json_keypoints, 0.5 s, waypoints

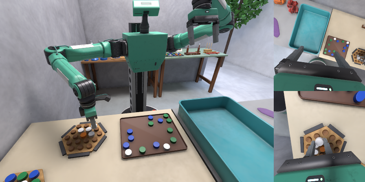R 557 -463 847, -1 0 -100, 99 13 -1, 30. L 620 58 1230, 39 1 -92, -4 -100 -3, 110. Base. Camera 1081 -391 1313, -83 26 -50, 30 95 -1
{"right": {"points": [557.8, -463.4, 966.5, 532.3, -465.9, 846.7, 581.4, -459.7, 846.3]}, "left": {"points": [574.0, 57.0, 1341.0, 618.0, -6.6, 1228.6, 622.7, 123.3, 1232.1]}, "base": [0.0, 0.0, 0.000]}

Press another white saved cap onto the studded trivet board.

{"right": {"points": [564.9, -554.7, 957.6, 554.2, -557.0, 837.7, 574.0, -552.7, 837.6]}, "left": {"points": [573.9, 56.9, 1341.1, 617.8, -6.7, 1228.6, 622.6, 123.2, 1232.1]}, "base": [-0.1, -0.1, 0.000]}
